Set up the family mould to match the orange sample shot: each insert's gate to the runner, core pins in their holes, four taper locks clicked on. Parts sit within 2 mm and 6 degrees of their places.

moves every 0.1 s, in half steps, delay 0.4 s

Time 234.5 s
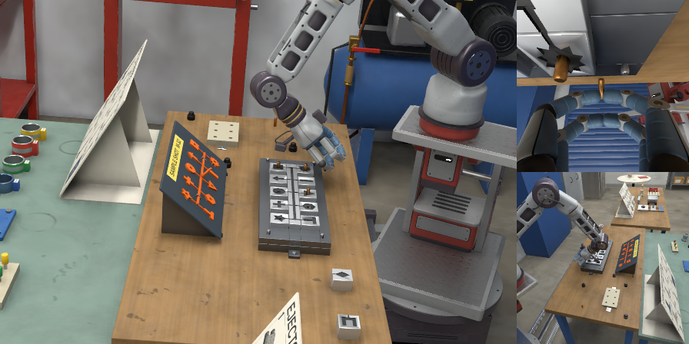C526 R572719714574567499502499600002t518490630i518508630m482507630r482494630e578601741

hold
hold
R494498499
R490498500500502502500
R488498500500502510500
R490496500499500520500
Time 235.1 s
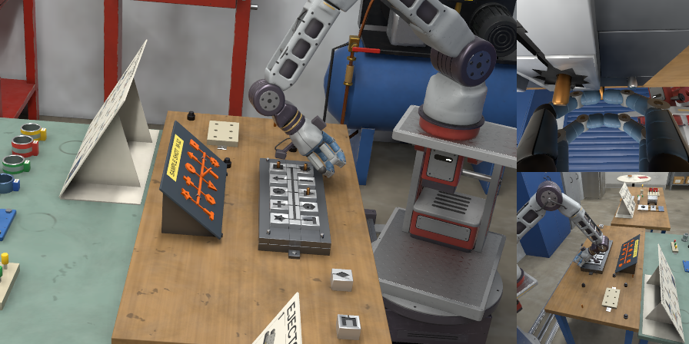C526 R572722713575566499501500600002t518490630i518508630m482507630r482494630e576604739

R492494501501500530500
R492492501502500536500
R494494499500500536500
R496496499500500536500
R496498501502500532500
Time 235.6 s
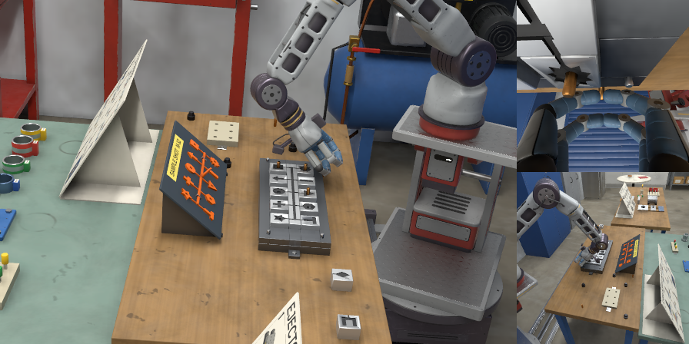C526 R570721713568573499502500600002t518490631i518508631m482507630r482494630e578602740

R496498501502500524500
R496500501501500516500
R500498500500500510500
R502498500
R506494499
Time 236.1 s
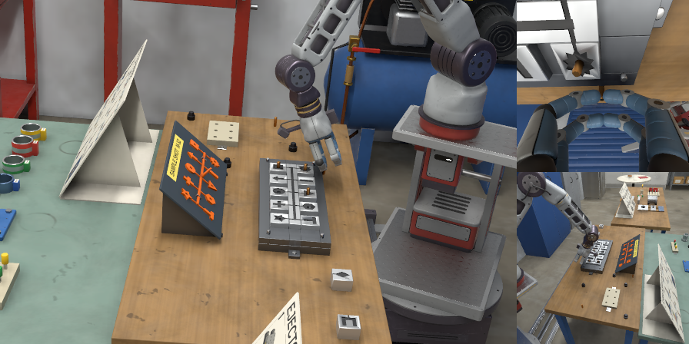C526 R568721713543590499502500600002t518490631i518508631m482507630r482494630e590589742

R508482499
R508474499
R504482501
hold
hold
